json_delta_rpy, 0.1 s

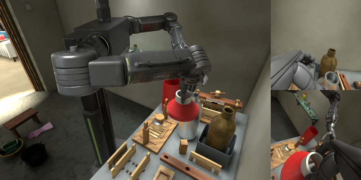R 449 -240 413, 0 0 -100, -1 100 0, 51, tips 12 7 105, 18 71 105, 3 72 105, -11 66 102, -24 68 92. L 515 -2 332, -1 -72 -69, -100 1 0, 60, tips 13 -3 104, 18 -76 105, 3 -76 106, -11 -76 102, -23 -78 91. Base. Camera 426 -746 769, -25 79 -56, 96 27 -5

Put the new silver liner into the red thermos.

{"right": {"position": {"x": 0.4, "y": -0.3, "z": -0.2}, "grip": 0.45}}
